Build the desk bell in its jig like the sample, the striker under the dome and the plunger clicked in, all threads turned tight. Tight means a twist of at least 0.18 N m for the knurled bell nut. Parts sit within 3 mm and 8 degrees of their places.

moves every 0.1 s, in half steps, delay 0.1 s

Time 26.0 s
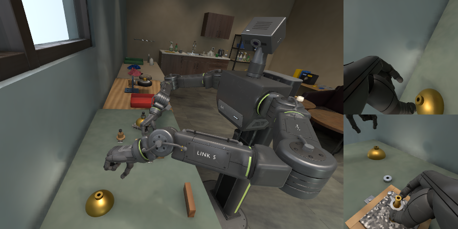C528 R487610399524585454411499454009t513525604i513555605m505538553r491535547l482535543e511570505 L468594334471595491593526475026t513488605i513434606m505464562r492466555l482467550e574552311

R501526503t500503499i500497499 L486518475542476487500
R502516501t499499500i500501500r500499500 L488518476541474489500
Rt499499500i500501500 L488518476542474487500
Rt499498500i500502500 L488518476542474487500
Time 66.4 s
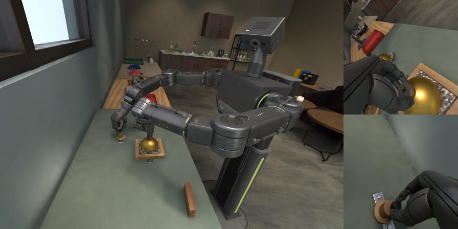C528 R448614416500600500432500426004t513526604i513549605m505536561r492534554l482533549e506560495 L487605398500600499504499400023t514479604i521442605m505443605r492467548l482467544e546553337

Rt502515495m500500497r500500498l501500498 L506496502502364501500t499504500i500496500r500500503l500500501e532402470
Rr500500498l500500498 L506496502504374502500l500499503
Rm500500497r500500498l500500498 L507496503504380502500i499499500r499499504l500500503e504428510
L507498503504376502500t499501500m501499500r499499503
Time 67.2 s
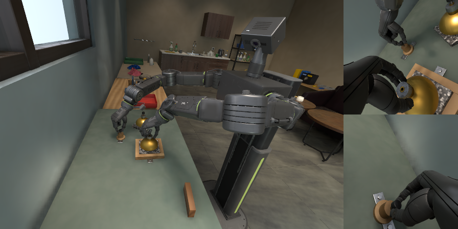C528 R448614416500600500432500426004t513527604i513549605m505537554r492533549l482533545e506560495 L488605398502600500600498494025t512479605i520441605m505441605r492466555l482467550e550535335

L500496500498440504500t500496500i500500499m500505500
Lt500498499i500502499m500501499
L503498499t501492498i500504499m500503498r500500499l501500499
Lt502486496i499507499m500506497r500500497l501500498
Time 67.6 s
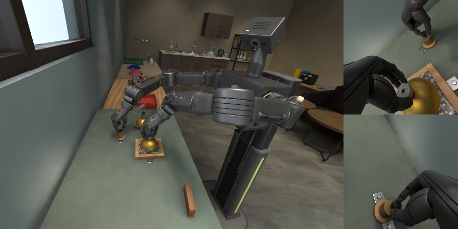C528 R448614416500600500432500426004t513527604i513549605m505538553r492534548l482534544e506560495 L487605398500600500596500529022t512478605i520444605m505443605r492466556l482467550e545535342

Lt502485496
Li499507499m499507498l501500498
L503498499500508500500i499507498r500500498l500500498
L503498499500546500500r500500498
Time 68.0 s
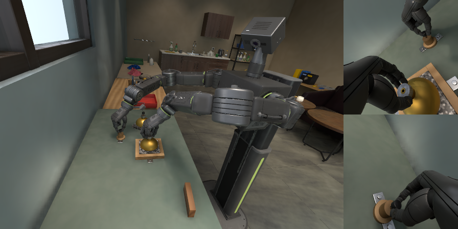C528 R448614416500600500432500426004t513527604i513549605m505538553r492534548l482534544e506560495 L487605398500600500595500530019t513477604i520445605m505444605r492466553l483467548e545535342

L503498499500590500500t501485496m500506498r500500498l500500498e533500446
L504500500500624500500
L504500500501638498500r500500498l500499498
L503500499502636501500
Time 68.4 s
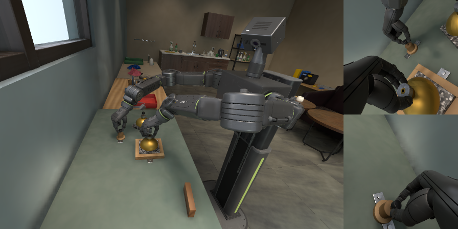C528 R448614416500600500432500426004t513527604i513549605m505538553r492534548l482534544e506560495 L488605398501600499598499482019t513476604i520445605m505444605r492467551l482467546e549535336

L500498500504628502500
L500498500503624503500t501487496i499508498r500499498l500499498
L500498500504628502500
L500498500504636502500
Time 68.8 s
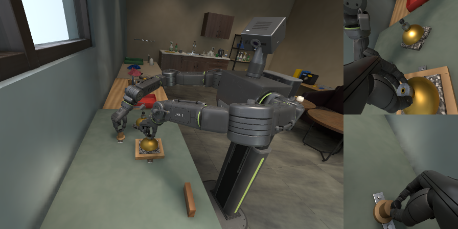C528 R448614416500600500432500426004t513527604i513549605m505538553r492534548l482534544e506560495 L488605398501600498562498421019t513476604i520445605m505444605r492466549l482465544e552539330

L502498501504644500500
L503498503507628499500t500492498i499504499m500503499
L505498504505590498500t499499500i500501500m500501500
L506498502503528499500t499501500i500499500m500499500e486510523
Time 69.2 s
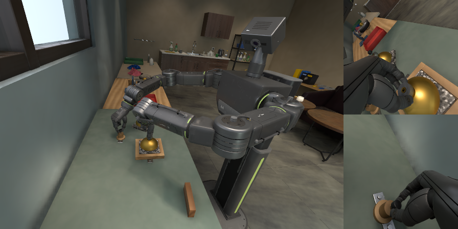C528 R448614416500600500432500426004t513527604i513549605m505538553r492534548l482534544e506560495 L487605398499600499493499400020t514477605i520444605m505444605r492466548l482465543e547553336

L504498502500456500500t499501500i500498500m500498500
L504498500500402500500t499501500i500498500m500497500e538464440
L504498500500370500500t499502500i500497500m500496500
L504498500502364501500t499505500i500496500m500496500r500500502l500500501
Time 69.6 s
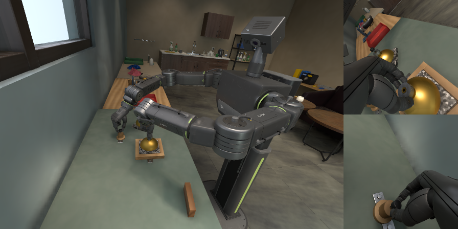C528 R448614416500600500432500426004t513527604i513549605m505538553r492534548l482534544e506560495 L487605398500600498515498401024t514479605i520442605m505442605r492466548l482465543e548553335

L506498502504370502500r500501505l500502504e520398489
L507496503504380502500m501498500l500501503e508416506
L507496503504378502500e495454517
L503496503504370502500t500497500i500501500r500500504l501501504e482484527
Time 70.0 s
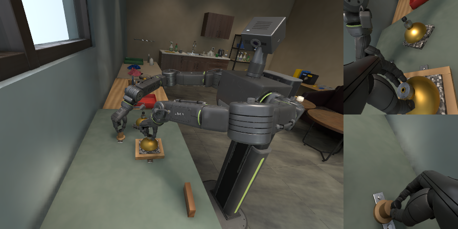C528 R448614416500600500432500426004t513527604i513549605m505538553r492534548l482534544e506560495 L488605398501600498577498436032t513484605i520438605m505439605r492467552l482466546e552538330

L499496502503360503500t500493500i500505500m500505500
L497494501502354505500e455496568
L497496501500380504500t500494499i500505500l500500501e459490569
L499496502498424504500t500496500i499506500m500499500
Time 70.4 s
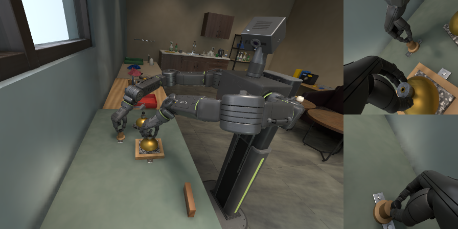C528 R448614416500600500432500426004t513527604i513549605m505538553r492534548l482534544e506560495 L488605398502600501600498507023t513478605i520442605m505442605r492467556l482468550e549536336

Lt500496499i499502500m500501500
Lt502489497i499503499m500504499r500500498l500499498
Lt502486496i499504498m500506498l501500498
Rt503514495r500501499l500501499 Lt502489497m500504499r500500497l501500498
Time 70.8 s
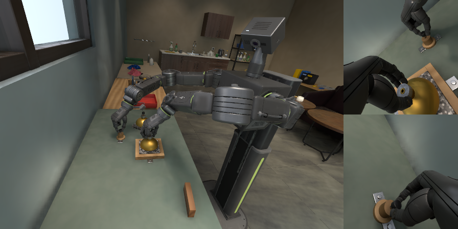C528 R448614416500600500432500426004t513527604i513549605m505538553r492534548l482534544e506560495 L487605399500600500596500529021t512477605i520444606m505443605r492467555l482467549e545535342

L501498498500510500500t501488496i499505498m500505498l501500498
L501498498500548500500t501486496r500500498l500500498
L503498497500592500500i499505499r500500498l500500498e534500445
L503498497500626500500r500500498l500500498
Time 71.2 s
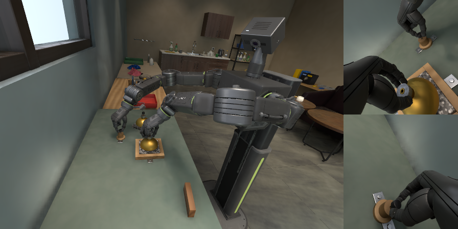C528 R448614416500600500432500426004t514527604i513550605m505538553r492535547l482535543e506560495 L487605399501600500599499517020t513476604i520445605m506443605r492467552l483467546e546535341

L503498497500640500500r500500498
L501498498502638501500
L498498499503628503500i499507498m499506498r500500498l500499498
L498498499503626503500e503592477
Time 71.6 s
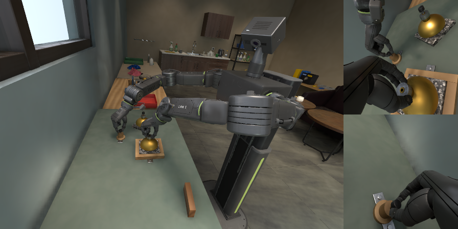C528 R448614416500600500432500426004t514527604i513550605m505538553r492535547l482535543e506560495 L488605398502600498584497445019t513475604i520444605m505443605r492467550l483467545e552535332

L498496499504632502500
L500498500504642500500r499499499l500499499
Rt500514496r499501500 L501498503507648499500t498487496m501504499e450578568
L503496503509624499500t499494498i500503499m500502499
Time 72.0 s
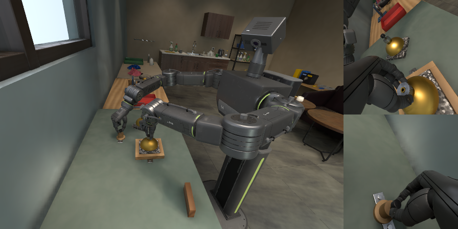C528 R448614416500600500432500426004t514527604i513550605m505538553r492535547l482535543e506560495 L487605398501600497525497403019t515475604i520444605m504444604r492466548l482466543e550549331

L503496503506582500500t499500500i500501500m499500500r501501501l500501500
L503496503504514502500t500501500i500499500m500499500e490500513
L504498502500444500500t499501500i500498500m500498500
Re500504496 L504498500500392500500t499501500i500497500m500497500e541456437
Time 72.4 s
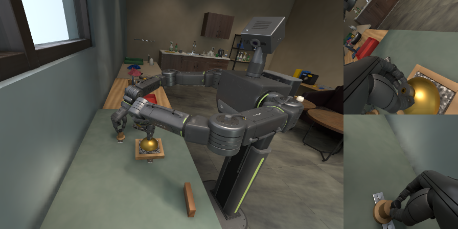C528 R448614416500600500432500426004t513527604i513550605m505538553r491536547l482535543e506560495 L487605398500600500487500401022t515478605i520443605m504443604r493467549l482466543e545554339

L504498500500366500500t499502500i500496500m500496500
L504496502502364501500t500503500
L504496502504374502500t500504500r499500501l500500501
L506498502504384502500t499503500i500499500r499500503l500501504e506420511
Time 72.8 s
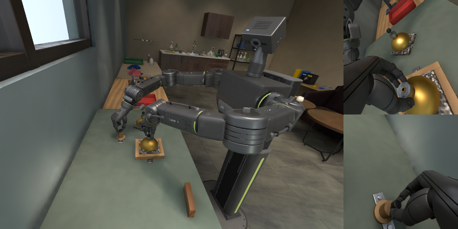C528 R448614416500600500432500426004t513527604i513550605m505538553r491536547l482535543e506560495 L487605398501600497555498416029t514481605i520439605m504439604r493467549l482466543e551544331

L507498503504380502500i500499500m501499501e497470512
L503498503503368503500t499497500i500501500m501500501r500499505l500501506e483506521
L499494502502356505500t499494500i500504500m501504501r500499504
L496494500501352507500m500505500e451506571
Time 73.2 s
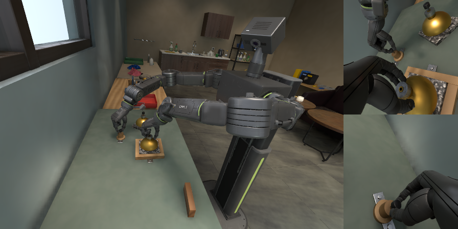C528 R448614416500600500432500426004t513527604i513550605m505538553r491536547l482535543e506561495 L488605398502600499595497470030t513481605i520439605m505439605r492467553l482468548e551536332

L497494501500386504500t500495500i500504500m500505500
L499496502498432504500t500496500i500505500m500506500e474488548
Lt500500499m500501500
L503498497t500496499i499500500m500502499
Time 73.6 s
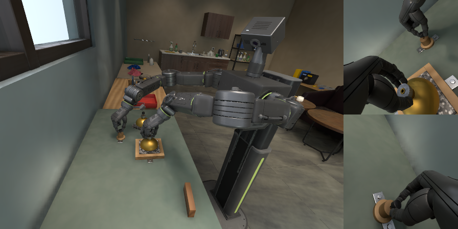C528 R448614417500600500432500426004t513527604i513550605m505538553r491536547l482535543e506560495 L487605399500600501596500527021t512478605i520444605m505443606r492466555l482468550e546536341

Lt501490497i499502499m500504497r500500499l501499499
Lt502484496i499504498m499507497r500500497l501500498
L503498499500514500500t502483495i499506498m499508497
L503498499500550500500l501500498
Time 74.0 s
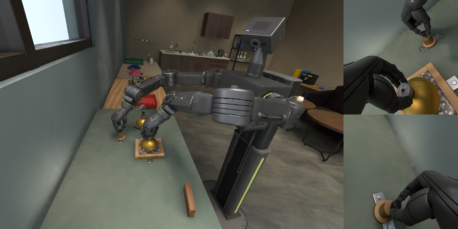C528 R448614416500600500432500426004t513527604i513550605m505538553r491536547l482535543e506561495 L488605398500600500596500529020t513476604i520444605m505443605r492466554l482467549e545535342

L501498498500588500500t501485496r500500498l501500498e533500446
L503498499500614500500r500500498
L503498499502624501500r500500498l500500498
L503498499502624501500
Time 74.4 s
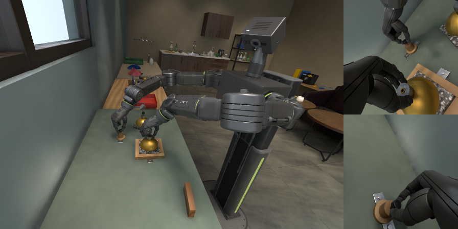C528 R448614416500600500432500426004t513527604i513550605m505538553r491536547l482535543e506561495 L488605398501600499599499483019t514476604i519444605m504444605r492466551l483467547e549535336

L500496500504620502500t499486496i500507499r500500498l500500498
L500496500503618503500
L500496500503618503500
L500498500504620502500t495486495i499506498r500499498l500499499
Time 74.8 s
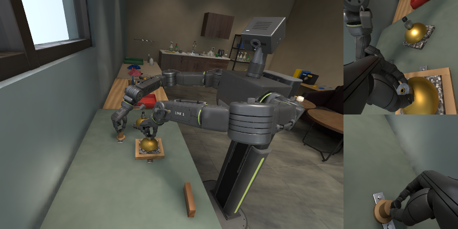C528 R448614416500600500432500426004t513527604i513550605m505538553r491536547l482535543e506561495 L488605398501600498566498425018t516475605i520445605m504444605r492467549l483467545e552538330

L500498500504626500500e464582539
L501498503504628500500t494486495m501507498l500499499
L503498503504628500500t496489496i499506498m501505498e443538587
L506496507504598500500t499496499i500503499m500501499
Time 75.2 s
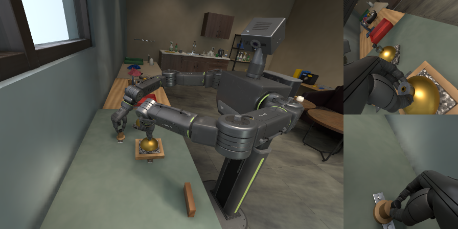C528 R448614416500600500432500426004t513527604i513550605m505538553r491536547l482535543e506561495 L487605398500600499504499400019t515475604i520443605m504445605r492466548l482466544e548551334

L507496505503562499500t501500500i500501500m500499500l500500501e468498556
L509496504501530498500t502501500i501500500m500497501r500500501
Lt501501500i500499500m500496501
Lt501501500i500498500m500496500
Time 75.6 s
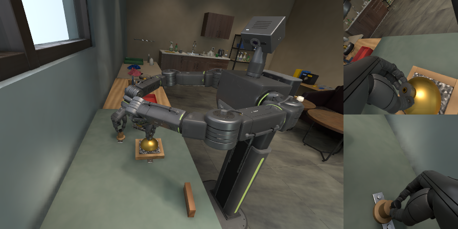C528 R448614416500600500432500426004t513527604i513550605m505538553r491536547l482535543e506560495 L487605398500600500469500405022t515478605i521442605m504444605r492466548l482466544e543553343

Lt501505500i500495500m500494500l500501500
L502500501t499505500i500496500m500496500r500500502l500501502
Lt498504500l500501503
Lm501499500r500501505
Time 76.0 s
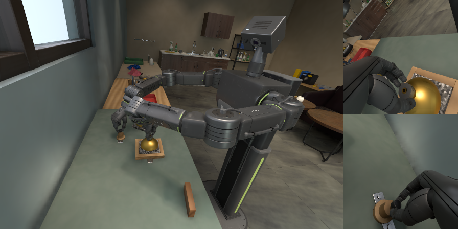C528 R448614416500600500432500426004t513527604i513550605m505538553r491536547l482535543e506560495 L487605398500600500468500405032t515483605i521438605m504438605r492466550l482467545e543552344

L503498499500486500500t498500500i499500500
L503498499500458500500r499500504l500500501
L503498499500428500500l500500503e532484444
L504498500502410501500l501500501
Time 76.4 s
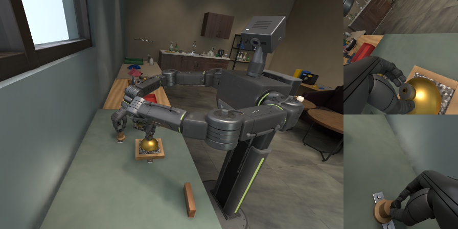C528 R448614416500600500432500426004t513527604i513550605m505538553r491536547l482535543e506560495 L487605398500600499480500402033t513483605i520438605m505438605r492466554l482467548e543552342

L505498498502412501500r500500501l501500501
L507498499502428501500l500500501
L507498499502452501500l500500501e518472477
L504498500502474501500
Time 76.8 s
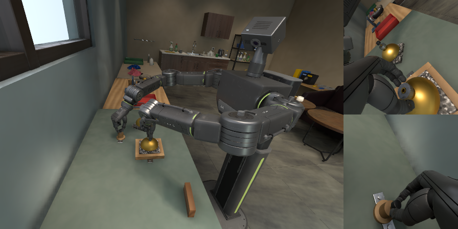C528 R448614416500600500432500426004t513527604i513550605m505538553r491536547l482535543e506560495 L488605398500600500526500403033t513483605i520438605m505438605r492466556l482468550e549548333

hold
hold
Lt500494500i500505500m500505500
hold
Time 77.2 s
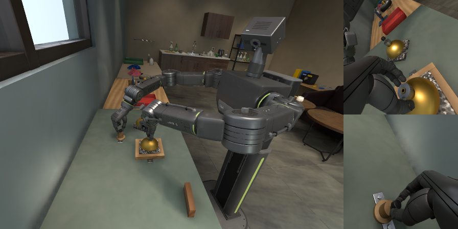C528 R448614416500600500432500426004t513527604i513550605m505538553r491536547l482535543e506560495 L488605398500600500533500406033t513483605i520438605m505438605r492466556l482467550e551545331

Li500505500m500505500
Lt500495500i500505500m500505500
Lt500500499i500505500m500505500
Lt501488496i500505498m500505498r500500499l500500499
Lt502475490i499510496m499510495r500500497l500500498
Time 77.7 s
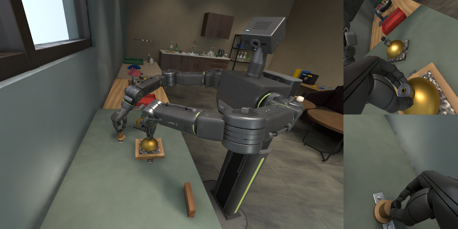C528 R448614416500600500432500426004t513527604i513550605m505538553r491536547l482535543e506560495 L488605398500600500533500406021t513478605i520444606m505444606r492466556l482467550e551545331

Lt504465484i498515494m499514492l501500498
L504498500500506500500t504467485m499514493l501499498
L504500502500522500500i497515495m500515493r500500498l501499498
L502500501500538500500r500500498
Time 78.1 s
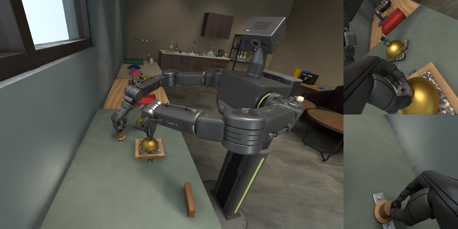C528 R448614416500600500432500426004t513527604i513550605m505538553r491536547l482535543e506560495 L488605398500600500531500405017t512475604i520445605m504445604r492466553l483467547e551545331

L502500501500550500500i498516494r500500498l500500498
L504500502500558500500r500500498l500500498
L506500502500560500500
L508500501500562500500t499469485i497517494r500500498l500500498e470520546
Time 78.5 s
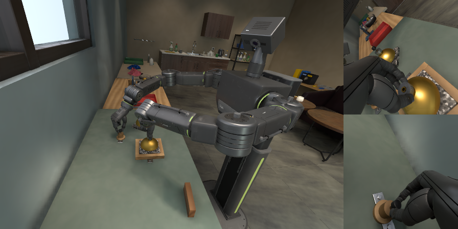C528 R448614416500600500432500426004t513527604i513550605m505538553r491536547l482535543e506560495 L487605398500600500505500400017t517475604i521445605m505446604r492466550l482467545e548550334

L508500501500564500500e470514552
L508500501500556500500t495469485m500513494r500499498l500499499e473502550
L508502501500538500500
hold
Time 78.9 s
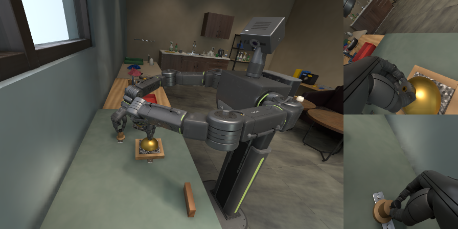C528 R448614416500600500432500426004t513527604i513550605m505538553r491536547l482535543e506560495 L487605398500600501473501404016t521475604i520444605m504448604r492466548l482466544e544552341

Lt491469485m500511495r500499499l500499499
hold
Lt489470486i498517494m501510495
L507500499t493475490i498513496m501508497
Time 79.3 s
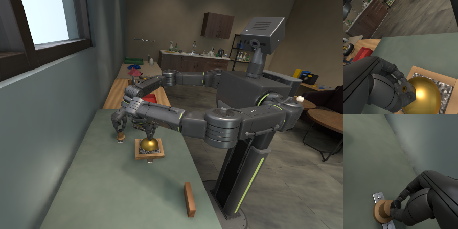C528 R448614416500600500432500426004t513527604i513550605m505538553r491536547l482535543e506561496 L487605398500600501469501405016t521475604i520444605m503448604r492465547l482465543e543552343

Lt496490498i499505499m501503499
Rt500514496i503485494 Lt501500500i500499500m500499500
Lt500501500
Lt500501500i500498500m500498500
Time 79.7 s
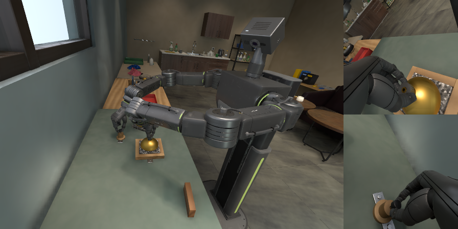C528 R448614416500600500432500426004t513527604i514550605m505538553r491536547l482535543e506561495 L487605398500600501469501405018t521476604i520443605m504447604r492465547l482465543e543552343

Lt500502500i500497500m500498500
Rt503514495 Lt499506500i500495500m500495500r500500501l500501501
Lt496507500m501493500r500500503
Lt494505500r500501503l500502504
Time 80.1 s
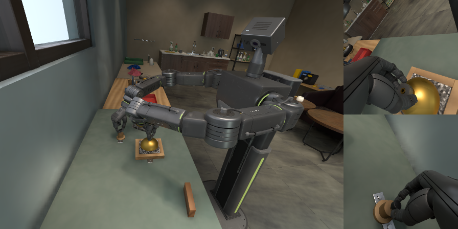C528 R448614416500600500432500426004t511527604i515549605m505538553r491536547l482535543e506561495 L488605398500600500468500405027t520480604i520439605m503442604r492465548l482465543e543552343

Lt494502500r500501506
Lt496500500l500500504
Rt504514495 Lt497500500l501500503
Lm501500501r500500502l501500503
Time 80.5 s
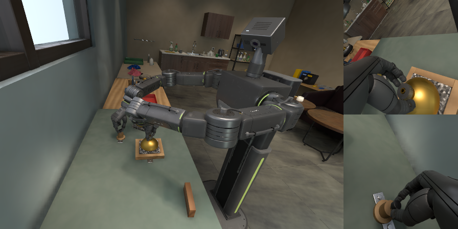C528 R448614416500600500432500426004t512527604i515549605m505538553r491536547l482535543e506561495 L488605398500600500468500405033t514484604i520438605m504438605r492466554l481467547e543552343

hold
hold
hold
hold
